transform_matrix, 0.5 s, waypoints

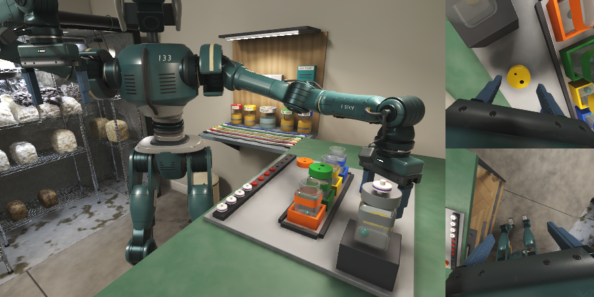R 398 -124 316, 0 0 -100, 0 -100 0, 110. L 471 618 74, 1 -1 -100, -95 -30 -1, 73. Base. Camera 973 294 390, -94 -6 -34, -5 100 -3
right matrix: 1.000 -0.002 0.001 0.398 -0.002 -1.000 0.001 -0.124 0.001 -0.001 -1.000 0.316; gripper: 0.110
left matrix: 0.300 -0.954 0.008 0.471 -0.954 -0.300 -0.008 0.618 0.010 -0.005 -1.000 0.074; gripper: 0.073
base: 0.000 0.000 0.000

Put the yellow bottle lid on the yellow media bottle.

right matrix: 1.000 -0.002 0.000 0.398 -0.002 -1.000 0.001 -0.124 0.000 -0.001 -1.000 0.316
left matrix: 0.529 -0.849 0.009 0.473 -0.849 -0.529 0.001 0.623 0.004 -0.008 -1.000 0.047
